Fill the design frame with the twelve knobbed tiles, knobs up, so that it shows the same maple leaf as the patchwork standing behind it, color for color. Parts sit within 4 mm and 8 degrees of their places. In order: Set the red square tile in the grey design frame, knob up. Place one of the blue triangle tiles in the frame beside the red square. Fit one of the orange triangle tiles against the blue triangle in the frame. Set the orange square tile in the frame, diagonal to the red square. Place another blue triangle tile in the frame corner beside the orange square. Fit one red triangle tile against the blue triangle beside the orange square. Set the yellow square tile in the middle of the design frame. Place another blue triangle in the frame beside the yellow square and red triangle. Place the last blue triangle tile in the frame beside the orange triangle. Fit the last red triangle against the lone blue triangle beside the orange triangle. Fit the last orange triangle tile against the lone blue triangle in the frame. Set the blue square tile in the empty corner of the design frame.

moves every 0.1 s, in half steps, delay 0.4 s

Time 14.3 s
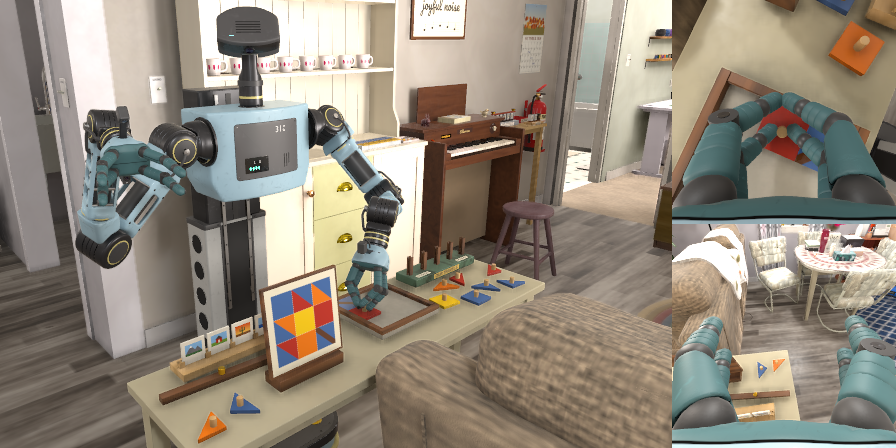C518 R416556483552534422417497444112t519434631i519566631m481566631r481434631e366607551 L512641545477583450409500542000t519505631i519492631m481486632r481510632e532608648

R517530496505498505500t500511500i500489500m500489500r500511500 Lt500518501i500485501m500491500r500512500
R521538493509498507500t500511500i500489500m500489500r500511500 L502496502t500515500i500486501m500491500r500512500
R526546489509498509500t500511500i500489500m500489500r500511500 L502492502
R530552488511496509500t500511500i500489500m500489500r500511500 L502482502i500497500r500504500
R534558486513496510500t500511500i500489500m500489500r500511500 L503470504500496500500m500499500
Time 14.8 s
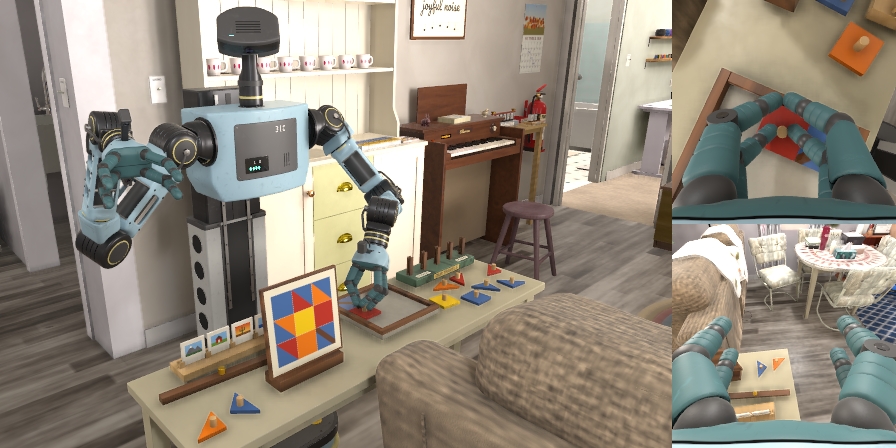C518 R417558483552535422418497443095t519445631i519556632m481556632r481444632e366607551 L512641545477583450409500542003t519509631i519490630m481485631r481512631e532608648

R536562485513496512500t500511500i500489500m500489500r500511500 L515452512502488500500
R539564483515496512500t500512500i500489500m500489500r500511500 L527440522504476499500
R539566483513496512500t500512500i500489500m500489500r500511500 L546440534504464499500e514492518
R539566483515496512500t500506499i500488499m500488499r500512499 L561450542504458499500
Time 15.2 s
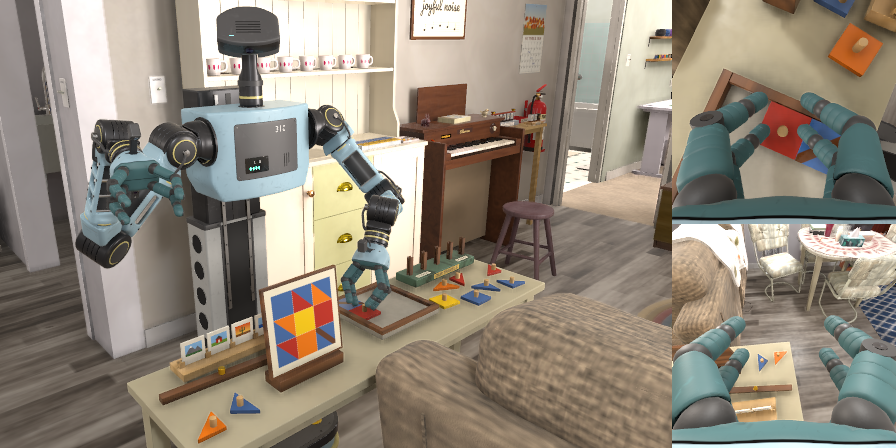C518 R421565481551542425419496442071t519458631i519544632m481544632r481456632e365607553 L513640545477583450409500542030t519523631i519477631m481477631r481523631e532608648

R539566483513496512500t500505499i500494499m500494499r500506499e492486485 L572470550506454499500
R541566483515496512500t500503500i500494500m500494500r500506500e495482479 L578486552506452499500
R541568483515496512500t500506499i500492498m500492498r500508498e497484477 L580496555506452499500
R541566483515496512500t500501500i500497500m500497500r500503500e503484476 L580498553506452499500
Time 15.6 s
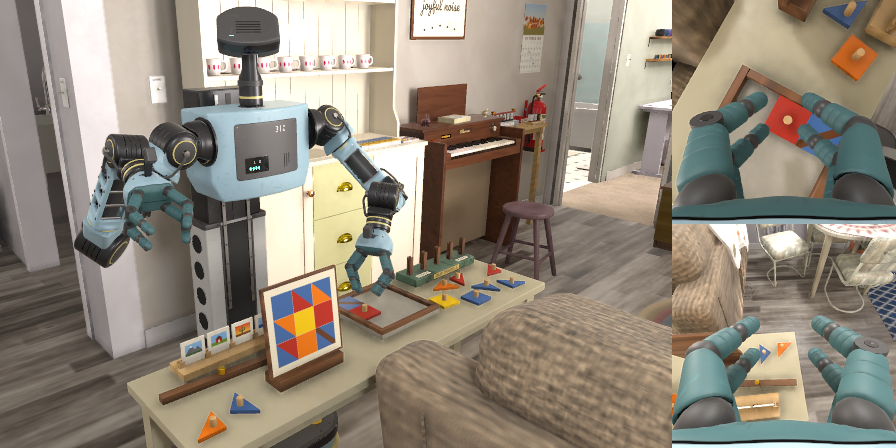C518 R427577477550551430420496440044t519472632i519532632m481532632r481468632e364606552 L517631547483584449405500532031t519524631i519477631m481477631r481523631e535606649

R541566483515494512500e505486474 L578500554508452499500
R541566483513494512500e510486471 L580500555508452501500
R539566483513494510500 L580500555506452501500
R539566483515496510500 L580500555506452501500
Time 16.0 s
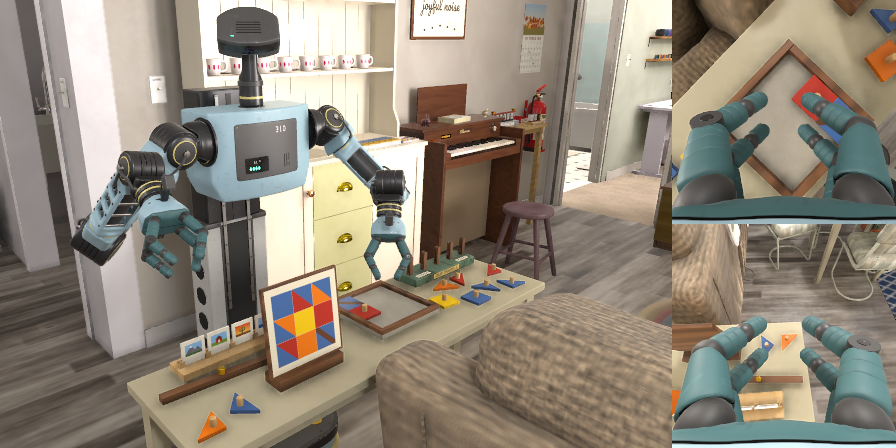C518 R434589474547560436422495438030t519477631i519524631m481524631r481476631e364604549 L529627555497586449400500505031t519524631i519477631m481477631r481523631e537605656

R539566483515496510500i500501500m500501500r500499500 L577500556506452501500
R539568483515494512500 L579500557506450501500
R539568483515494512500 L579500557506452501500e503494523
R537568483515494512500 L577500556506452503500e502496518
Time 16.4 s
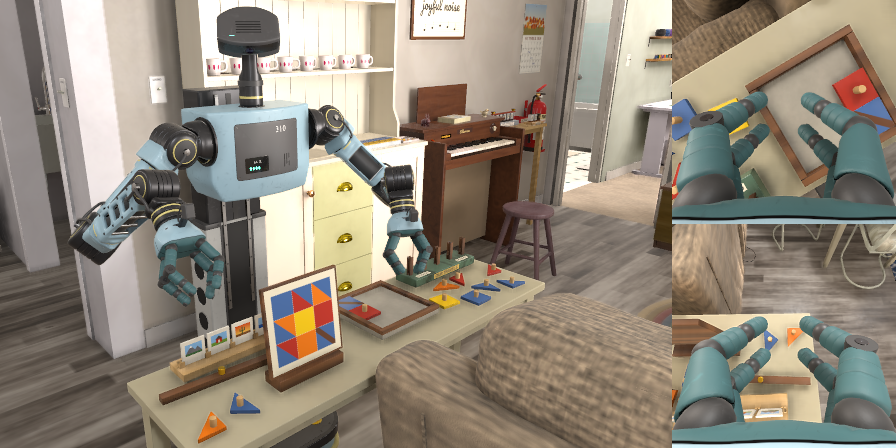C518 R440601471544568442424495435029t519477631i519522631m481522631r481478631e365602545 L543627564511588453403500477031t519524631i519477631m481477631r481523631e538604663

R537568483517494512500 L579498557506452503500e502494514
R534570484517494512500 L577498556506452503500e504492513
R532568486517494512500 L577500558506452503500
R530566488517494512500 L577502558505452505500
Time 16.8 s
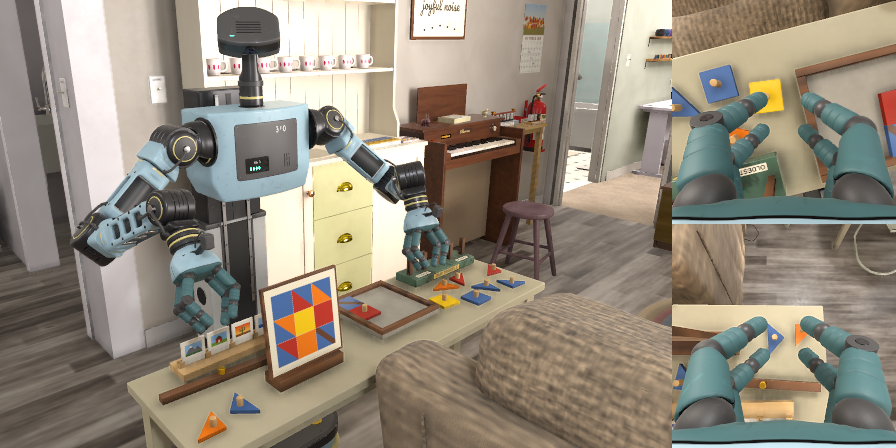C518 R447612468541576450426495433030t519477631i519523631m481523631r481477631e369600539 L557628574522589461413500451031t519524631i519477631m481477631r481523631e540603668

R526562489517492512500 L579504559503450504500
R523558491515494512500 L577504556503452504500
R517550492513494510500 L573508556503452504500e513482508
R515542494511496509500 L566508551503454504500e515480506
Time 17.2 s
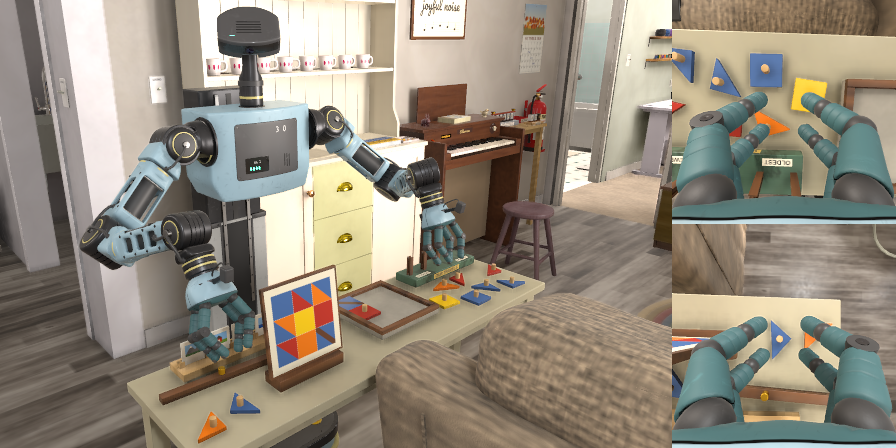C518 R453625464537584459429497430030t519477631i519523631m481523631r481477631e377601535 L570628583529591471429500429031t519524631i519477631m481477631r481523631e540601671

R511532495509496507500 L551508541504462502500
R506524499507498505500 L535504529502470502500
R502514500 L518502516
L507500509500492500500
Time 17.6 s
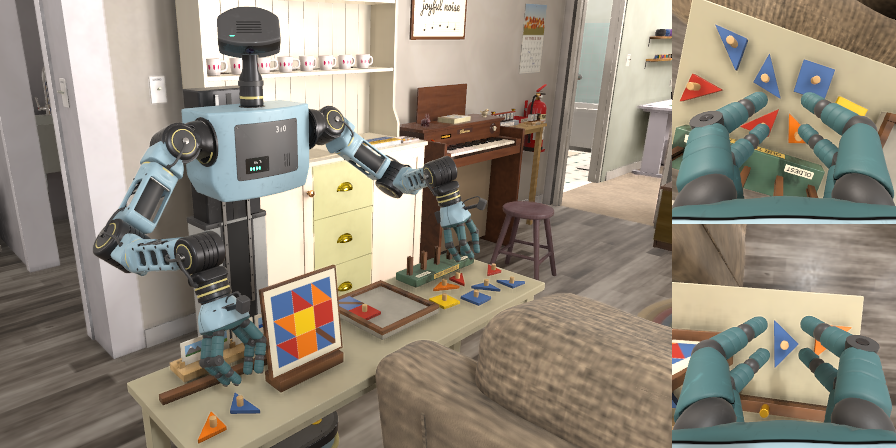C518 R457635463532589468431499427030t519477631i519523631m481523631r481477631e385601532 L584629593533593482452500412031t519524631i519477631m481477631r481523631e542599673

R500500502500500500500
hold
hold
hold
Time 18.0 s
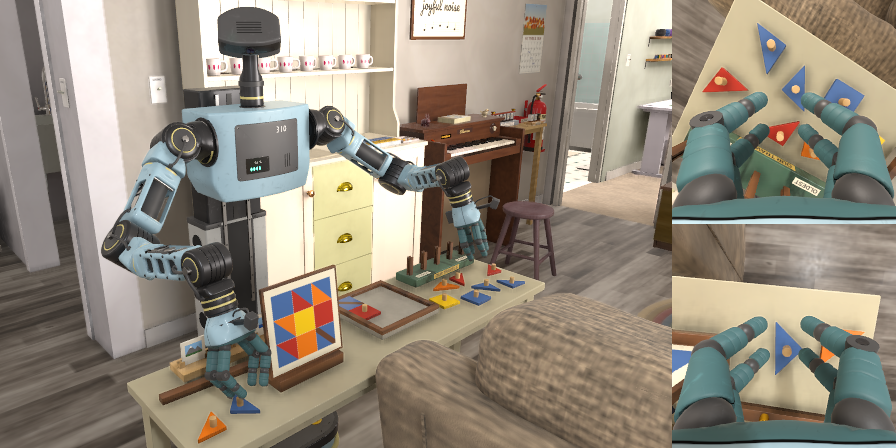C518 R458640462529592473433500426030t519477631i519523631m481523631r481477631e389601531 L591630599534593489470500405031t519524631i519477631m481477631r481523631e543597673

hold
R498498502 L498500500
R498496502
L498500500
R498498502 L498498500
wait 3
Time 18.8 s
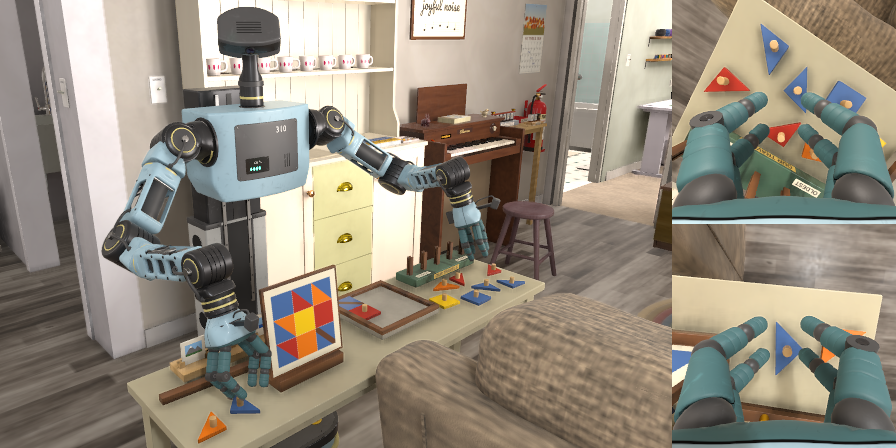C518 R458640462529592473433500426030t519477631i519523631m481523631r481477631e389602531 L591630599534593490471500404031t519524631i519477631m481477631r481523631e543597673

R496512499t500504500i500495500m500495500r500505500
R492524499
R492530499t500504500
R496524501t500504500i500495500m500495500r500505500
R498514502t500504500i500495500m500495500r500505500
Rt500504500
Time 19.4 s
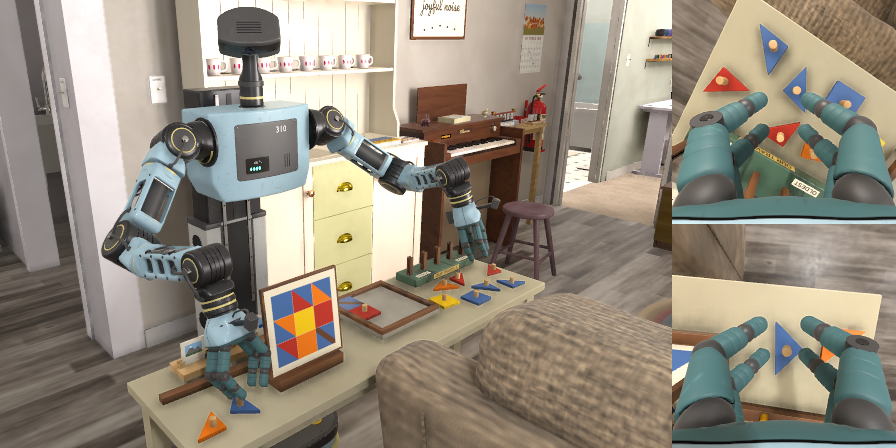C518 R458641462529592473433500426029t519478631i519523631m481523631r481477631e389602531 L591630598534593490471500404031t519524631i519477631m481477631r481523631e543597673

Rt500504500i500495500m500495500r500505500
Rt500504500i500495500m500495500r500505500
Rt500504500
Rt500504500i500495500m500501500r500499500
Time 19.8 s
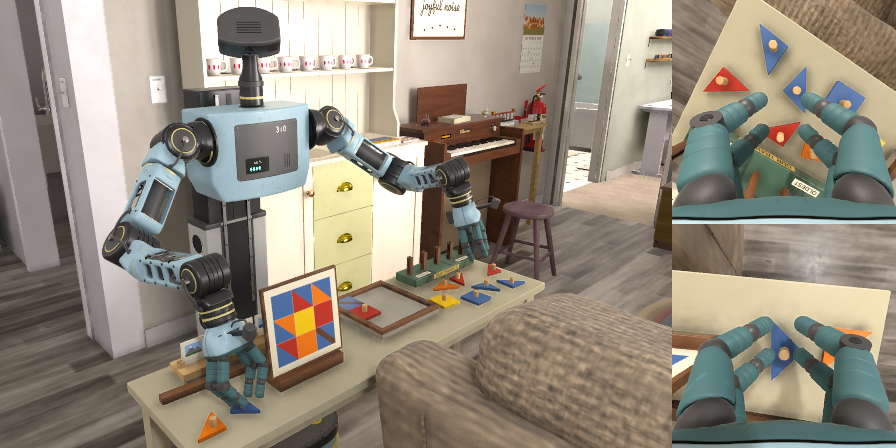C518 R457645462529592473433500426017t519483631i519517631m481517631r481483631e389603532 L591630598534593490471500404031t519524631i519477631m481477631r481523631e543597673

Rt500504500i500495500m500501500r500499500
Rt500504500i500495500
Rt500504500i500495500
R500494502t500504500
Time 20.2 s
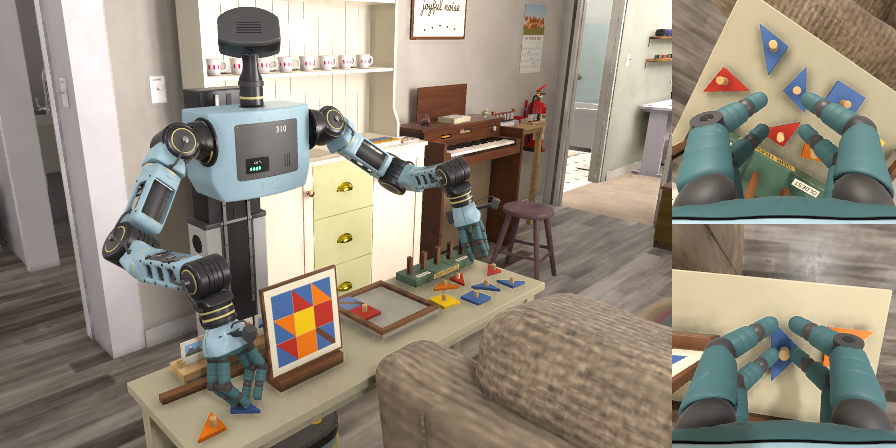C518 R457645462529592473433500426007t519488631i519511631m481513631r481487631e389603532 L591630598534593490471500404031t519524631i519477631m481477631r481523631e543597673

R498484502t500502499i500496498m500494498r500506498
R496470503500498500500t500503499i500494498m500492498r500508498
R482448512500494500500t500503498i500494497
R469430522500490500500
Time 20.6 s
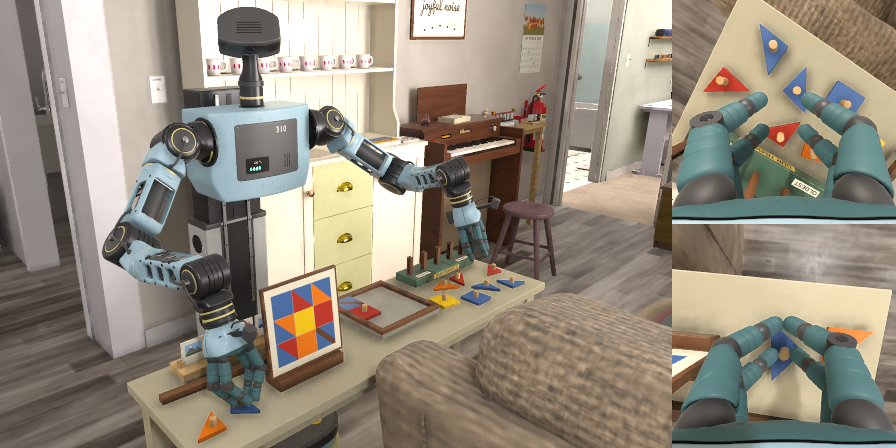C518 R457645462529592473433500426000t519492631i519507631m481514631r481486631e389603532 L591630598534593490471500404031t519524631i519477631m481477631r481523631e543597673

R449416538500488500500
R433410554500486500500t500503499
R422416573502484500500
R420428592502482502500
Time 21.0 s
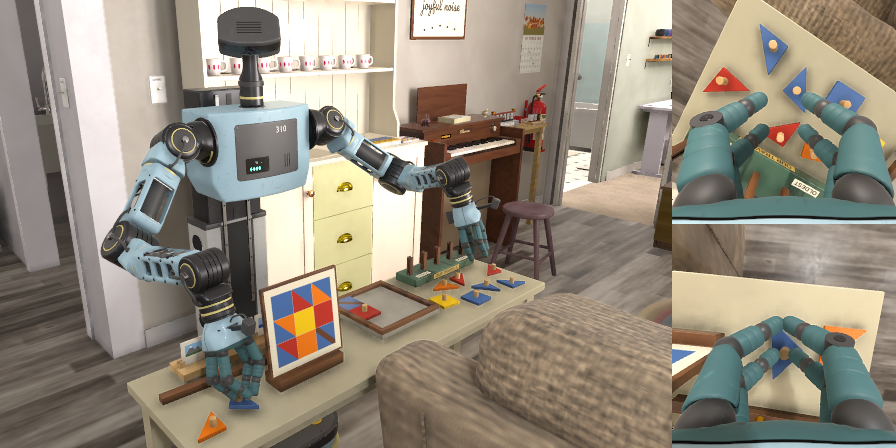C518 R457641462529592474433500425000t519493631i519506631m481512631r481488631e388602531 L591630598534593490471500404031t519524631i519477631m481477631r481523631e543597673

R434452608502482502500t500503499i500496498
R454474621502482502500e426496559
R484490627502482500500t500502499
R512496627502482500500
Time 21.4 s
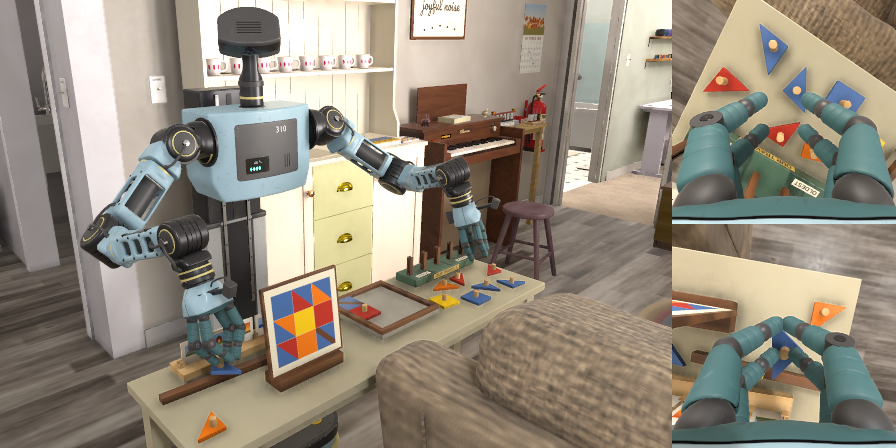C518 R447627470531592475439500421000t519493631i519505631m481512631r481488632e375598533 L591630598534593490471500404031t519524631i519477631m481477631r481523631e543597673

R541498622502482500500
R564500615502482500500
R581500605502482500500
R592500597502482500500i500496498
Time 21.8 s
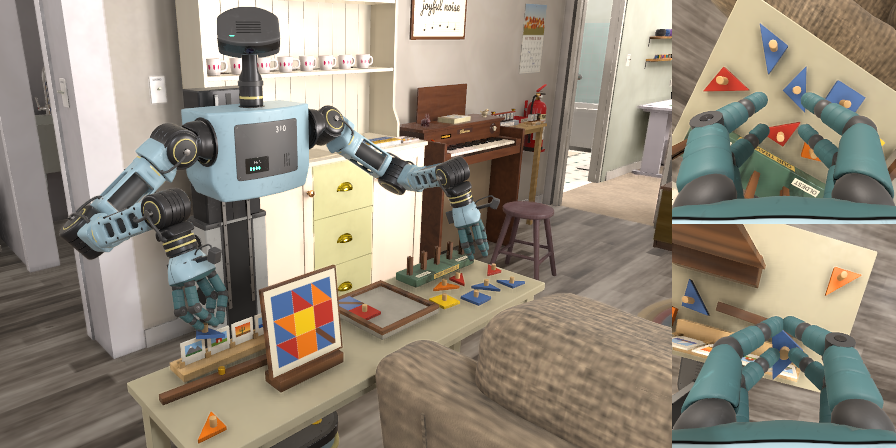C518 R439621488533592479448499415000t519493631i519506631m481512631r481488632e362597542 L591630598534593490471500404031t519524631i519477631m481477631r481523631e543597673

R600498587502482500500
R607498580502482498500
R612498573502482498500
R617498565502482498500
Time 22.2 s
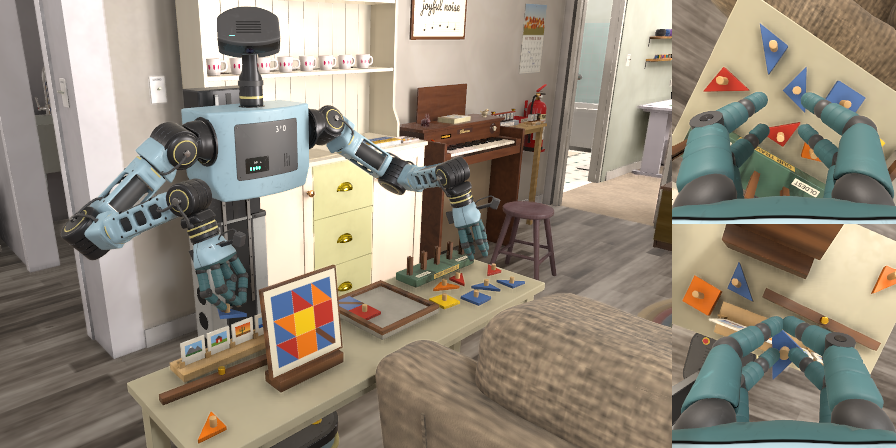C518 R447621508535592482456499410000t519493631i519506631m481512631r481488632e362599544 L591630598534593490471500404031t519524631i519477631m481477631r481523631e543597673

R622498558500480498500
R624498552500480498500
R625498546500482498500t500502499
R626498540500482498500
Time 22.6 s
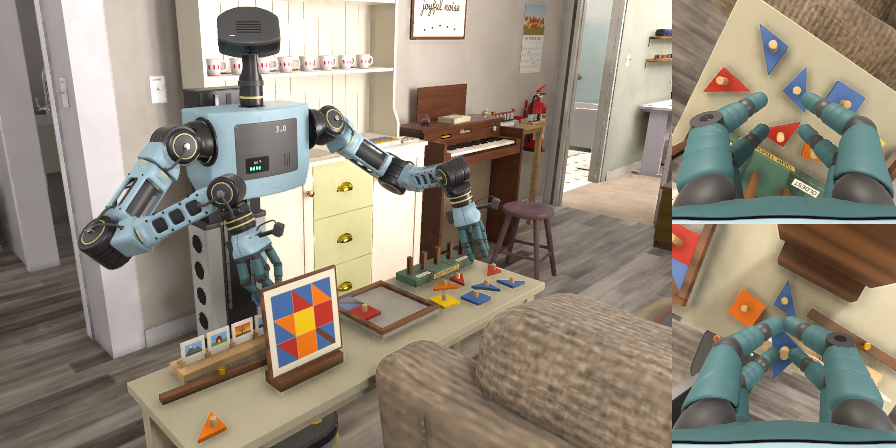C518 R465621521536592486465499406000t519493631i519506631m481512631r481488632e376602537 L591630598534593490471500404031t519524631i519477631m481477631r481523631e543597673

R629500533500482498500i500497498
R630504525500482498500
R629520517500482498500
R626536510498482498500
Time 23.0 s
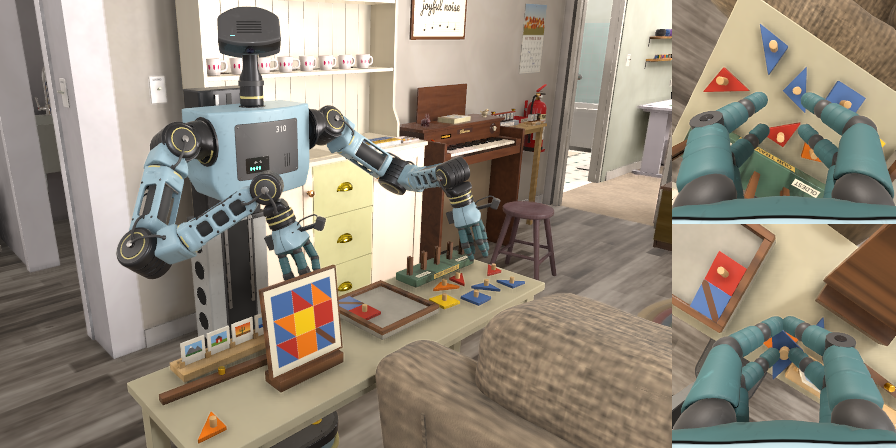C518 R485621530537592490475500403000t519493631i519506631m481512631r481488632e397607534 L591630598534593490471500404031t519524631i519477631m481477631r481523631e543597673

R611550502498482498500
R593556498499484496500
R567552495499486496500
R545542496501490496500
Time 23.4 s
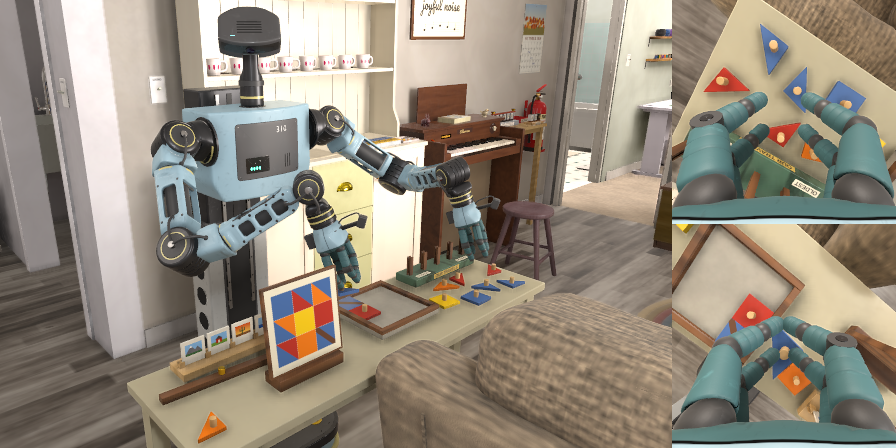C518 R507623534537593494485500401000t519493631i519506630m481512631r481488632e418606535 L591630599534593490471500404031t519524631i519477631m481477631r481523631e543597673

R523524497
hold
hold
hold
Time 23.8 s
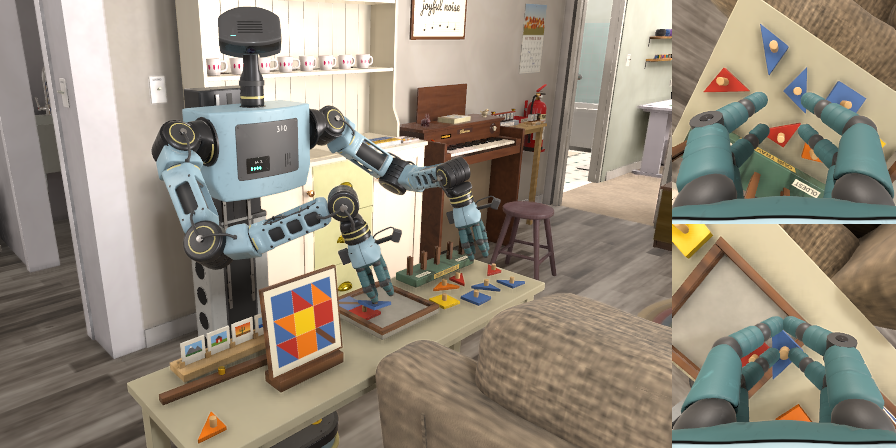C518 R524631534538593498495500400000t519493631i519506630m481512631r481488632e430603539 L591630599534593490471500404031t519524631i519477631m481477631r481523631e543597673

hold
hold
hold
R496500498
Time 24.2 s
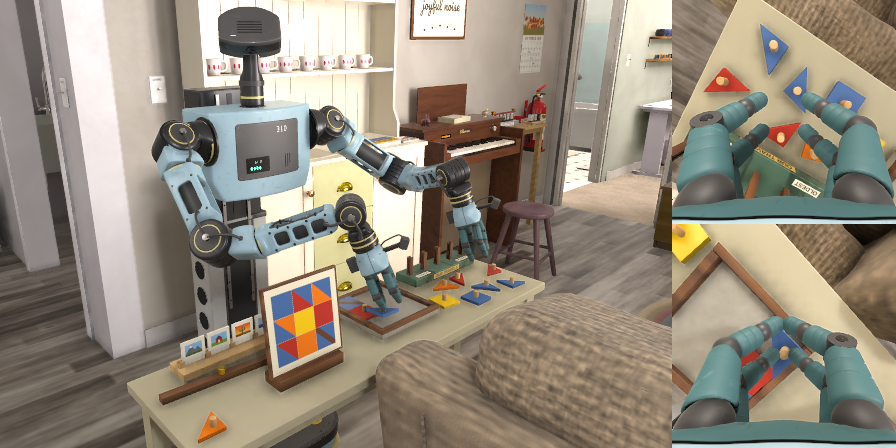C518 R527635534539592499497500400000t519493631i519506630m481512631r481488632e431603540 L591630599534593490471500404031t519524631i519477631m481477631r481523631e543597673

hold
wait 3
R498506500500500502500
R500516498499502504500
R500522498
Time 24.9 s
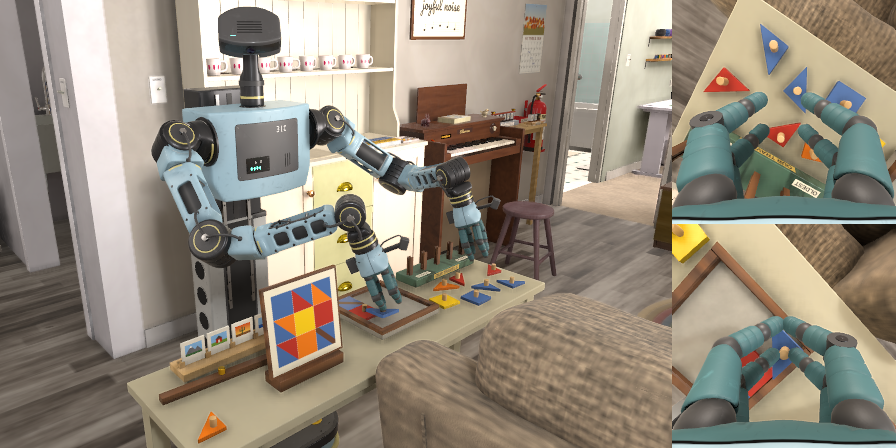C518 R527635533539592499497500400000t519493631i519506630m481512631r481488632e431603540 L591630599534593490471500404031t519524631i519477631m481477631r481523631e543597673

R498524498
R496522498500500502500
R496518498
R496512498
R496508498
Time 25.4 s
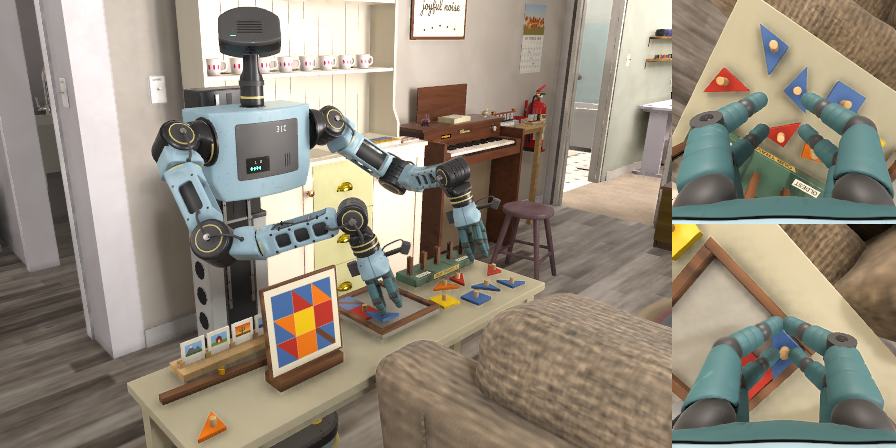C518 R527638533537593499496500400000t519493631i519506630m481512631r481488632e432603540 L591630599534593490471500404031t519524631i519477631m481477631r481523631e543597673

hold
R496500498
hold
hold
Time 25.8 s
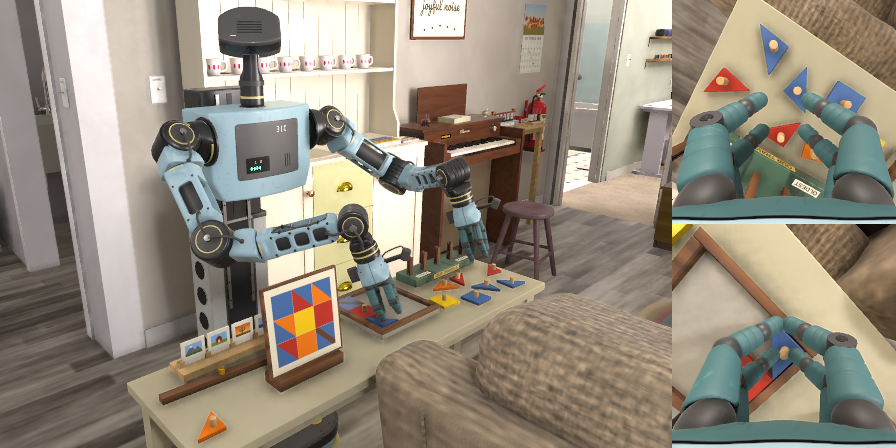C518 R527641533536593499496500400000t519493631i519506630m481512631r481488632e432604541 L591630599534593490471500404031t519524631i519477631m481477631r481523631e543597673

hold
R498502500
R496504499i500496499
R496506499
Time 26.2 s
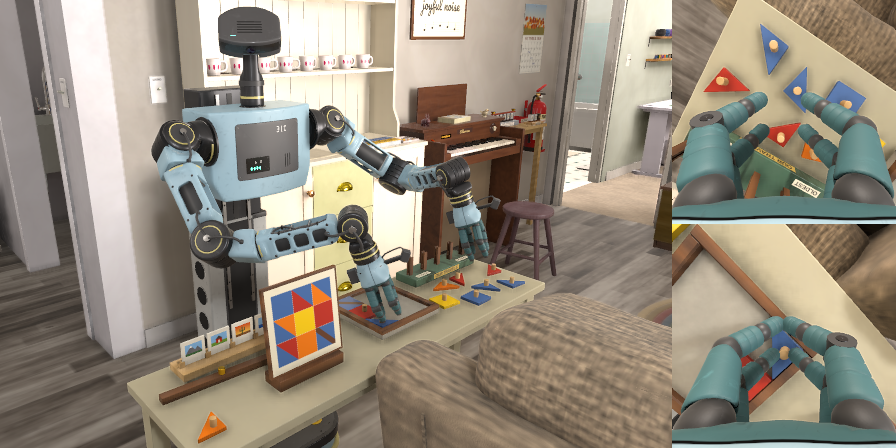C518 R527641532536593499496500400000t519493631i519506630m481512631r481488632e432604541 L591630599534593490471500404031t519524631i519477631m481477631r481523631e543597673

hold
hold
hold
R498498500
Rt500497500i500502499m500498498r500502498
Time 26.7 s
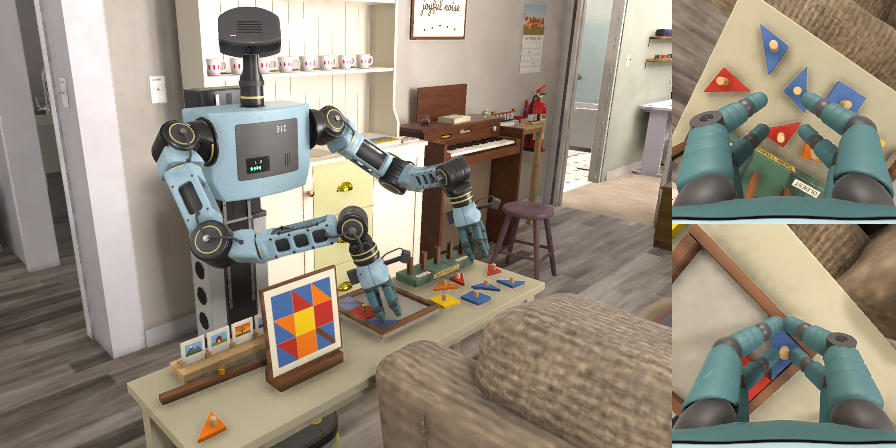C518 R526642532536593499496500400000t519493631i519506631m481512632r481488631e431604541 L591630599534593490471500404031t519524631i519477631m481477631r481523631e543597673

Rt500489500i500511500m500505499r500495499
Rt500484501i500518501m500510500r500490500
R498496502i500516501m500511500r500489500
R498492502t500492500m500508500r500492500
R496478501t500497500m500504500
R492462501500502498500i500501500m500501500r500499500
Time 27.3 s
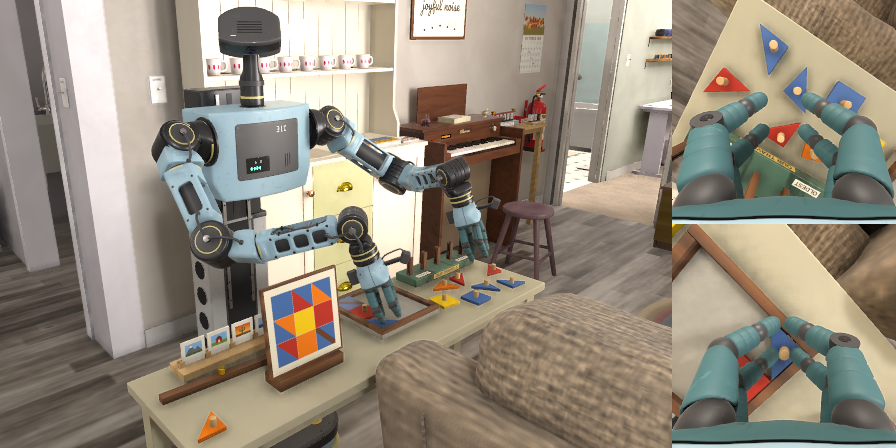C518 R526642532536593499496500400008t519487631i519511631m481514631r481486631e431604541 L591630599534593490471500404031t519524631i519477631m481477631r481523631e543597673

R478438501500506500500t500501500
R461424505500512500500e482492480
R434424508502518500500
R412436511502522500500
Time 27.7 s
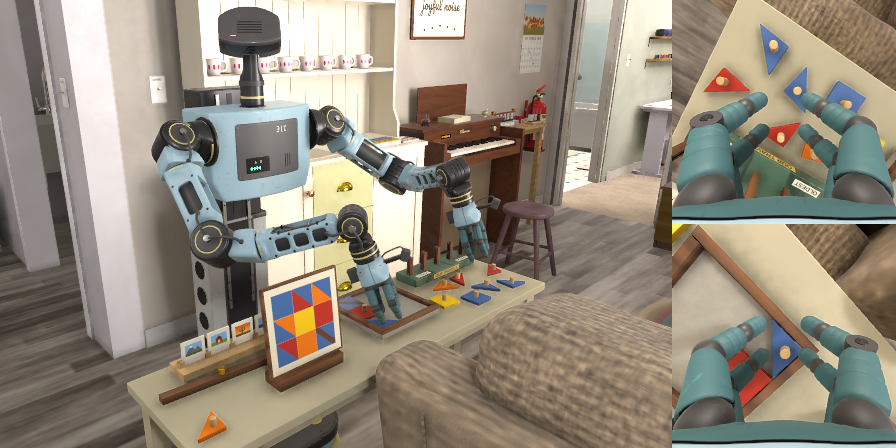C518 R526640532537593499496500400031t519476631i519524631m481523631r481477631e431604541 L591630599534593490471500404031t519524631i519477631m481477631r481523631e543597673

R390460508502522500500
R376482504500522500500
R367496497500524500500
R364500489500524502500
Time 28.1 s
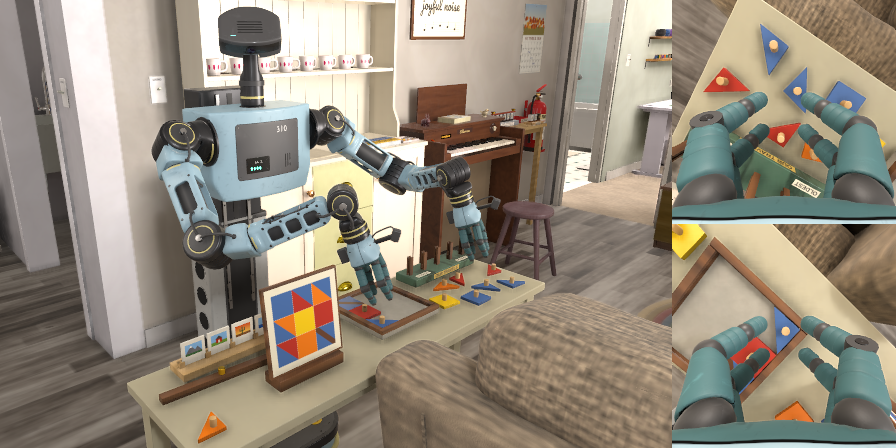C518 R520628533537593496489500401030t519477631i519524631m481523631r481477631e429603538 L591630599534593490471500404031t519524631i519477631m481477631r481523631e543597673

R364502478502524502500
R367502471502522502500
R370502459502524502500e373484500
R373502449500524502500
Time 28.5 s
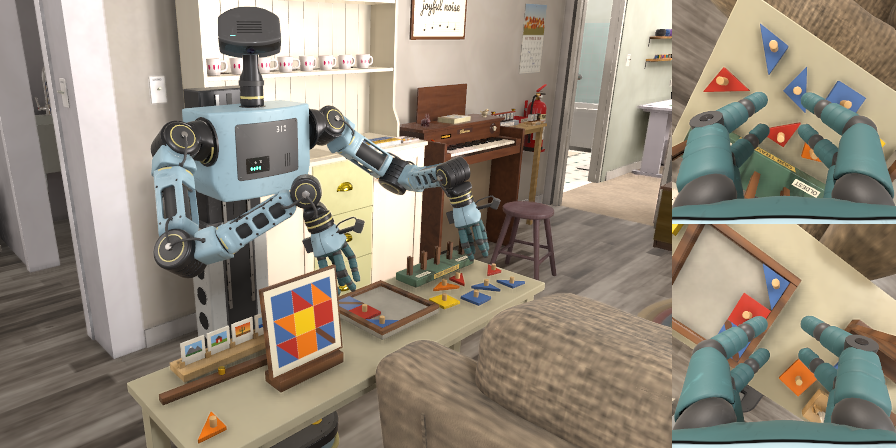C518 R500624533537592491476500403030t519477631i519524631m481523631r481477631e413607536 L591630599534593490471500404031t519524631i519477631m481477631r481523631e543597673

R379502436500524502500
R384502427500524502500
R394502416500524502500
R403500407500524502500
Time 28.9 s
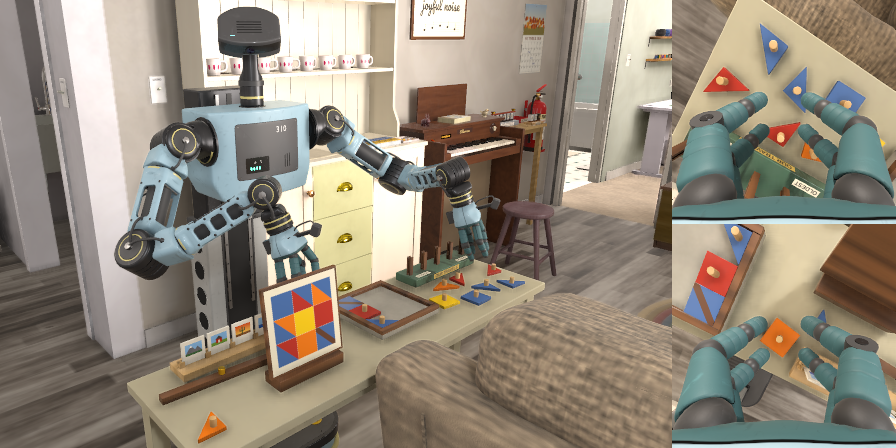C518 R478624528536592487463501407030t519477631i519524631m481523631r481477631e393608537 L591630599534593490471500404031t519524631i519477631m481477631r481523631e543597673

R413500396498524502500
R422500389498524502500
R435502381498524502500
R445502376500524500500
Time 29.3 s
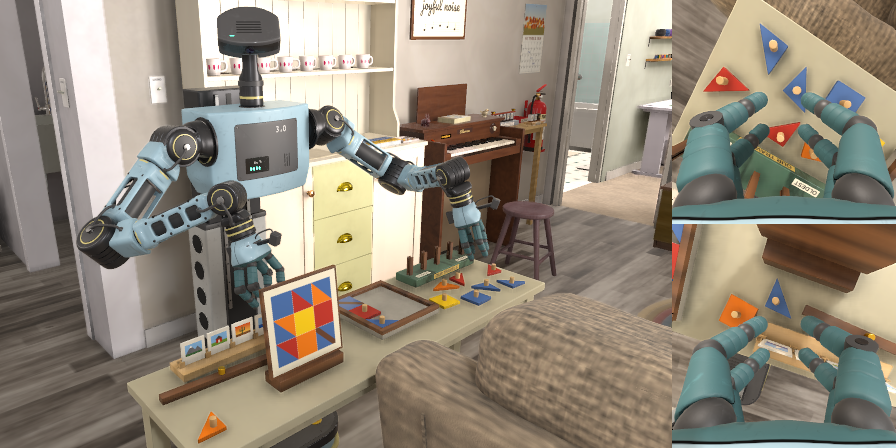C518 R460625516534592482451501413030t519477631i519524631m481523631r481477631e372602538 L591630599534593490471500404031t519524631i519477631m481477631r481523631e543597673

R460500372498524500500
R470500369498524500500
R485502369498524502500
R495510366498524500500
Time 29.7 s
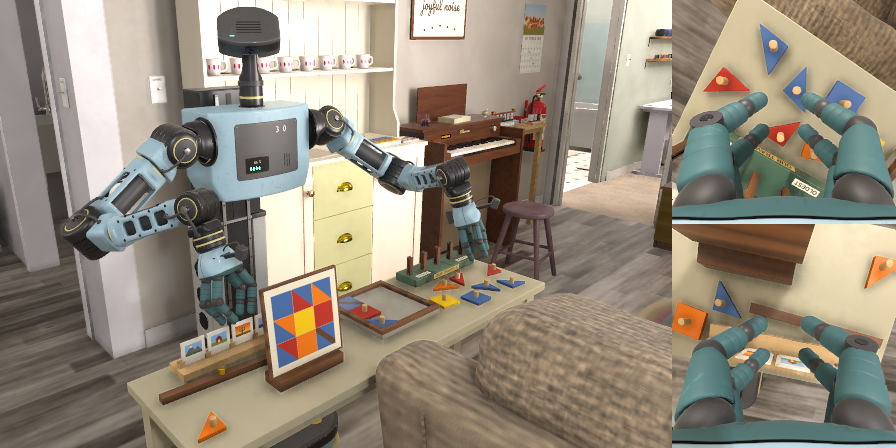C518 R447625497531593478440501420030t519477631i519524631m481523631r481477631e364597540 L591630599534593490471500404031t519524631i519477631m481477631r481523631e543597673

R507526368498524500500
R514546373498524500500
R520564390496524499500
R522572408496524499500
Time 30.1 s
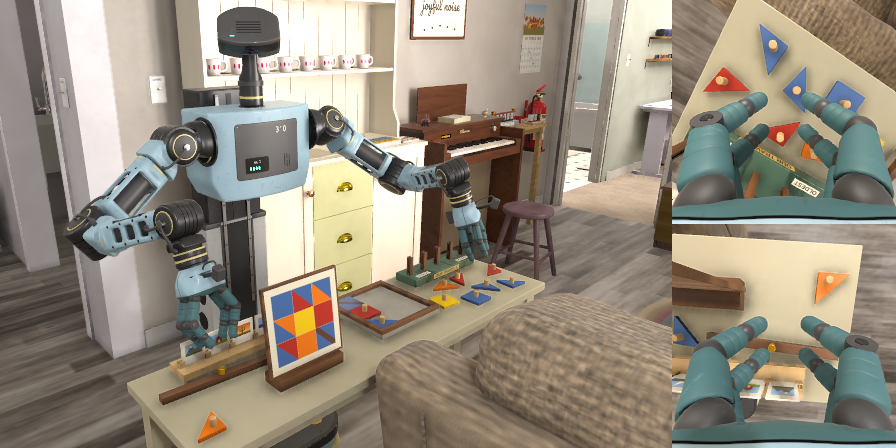C518 R443625475527593474430501429030t519477631i519524631m481523631r481477631e368595535 L591630598534593490471500404031t519524631i519477631m481477631r481523631e543597673

R518566436496520501500
R514550457496514501500
R507530479
R503514492498504500500
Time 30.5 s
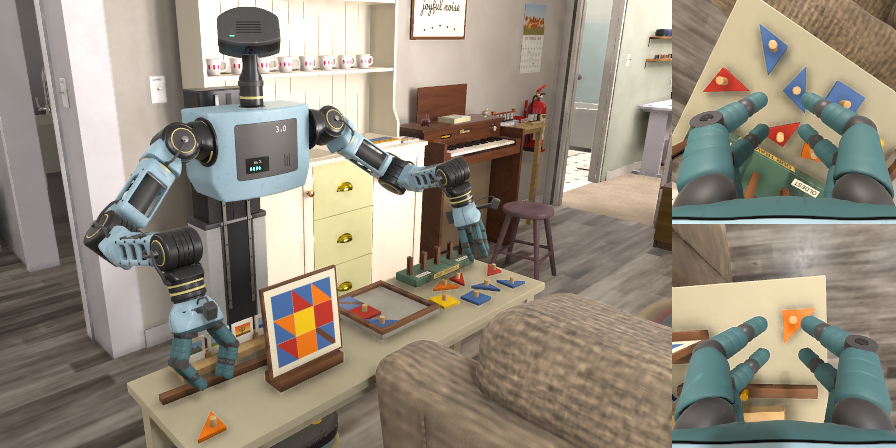C518 R445633454524593471421501439030t519477631i519524631m481523631r481477631e381596528 L591630598534593490471500404031t519524631i519477631m481477631r481523631e543597673

hold
hold
hold
hold
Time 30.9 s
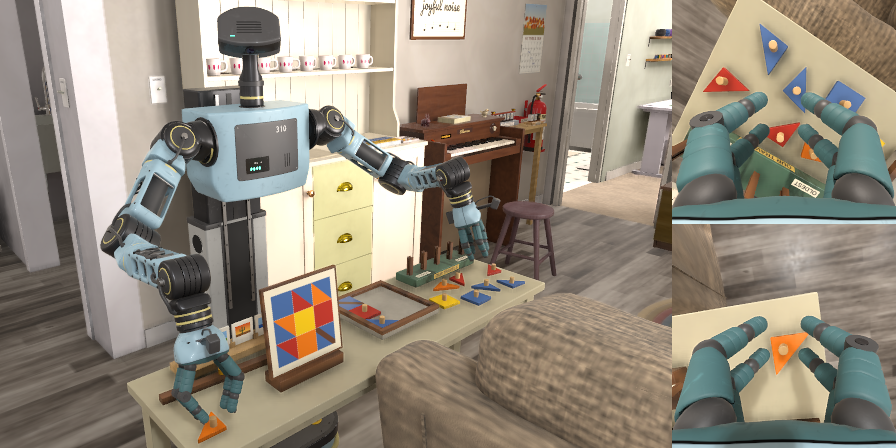C518 R447641447521592468416500445030t519477631i519524631m481523631r481477631e391597526 L591630598534593490471500404031t519524631i519477631m481477631r481523631e543597673

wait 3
R500498502
hold
hold
R501508504498500500500t500505500i500494500m500495500r500505500
R501518504
R501524504t500505500i500494500m500495500r500505500
R499522504t500505500i500494500m500495500r500505500
Rt500505500i500494500m500495500r500505500
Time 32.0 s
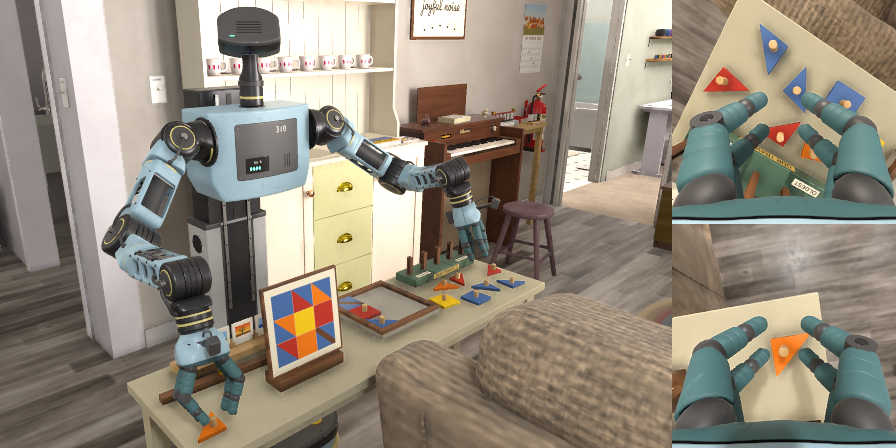C518 R447641447521592468416500446030t519477631i519524631m481523631r481477631e391597527 L591630598534593490471500404031t519524631i519477631m481477631r481523631e543597673

Rt500505500i500494500m500495500r500505500
Rt500505500i500494500m500495500r500505500
Rt500505500i500494500m500495500r500505500
Rt500505500i500494500m500495500r500505500
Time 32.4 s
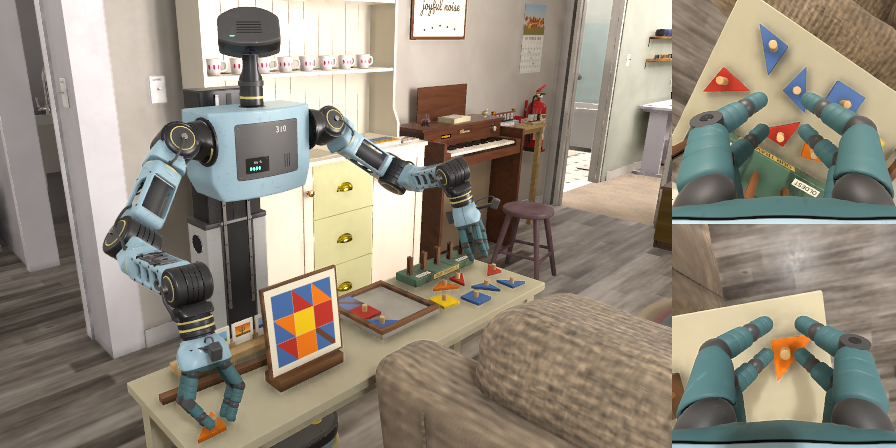C518 R448645447521592467416500446018t519483631i519517631m481518631r481482631e391598527 L591630598534593490471500404031t519524631i519477631m481477631r481523631e543597673

Rt500505500i500494500m500500499r500500499
Ri500497499m500498499r500502499
Rt500503498i500495497m500493497r500507497
Rt500506496i500490494m500487495r500513495
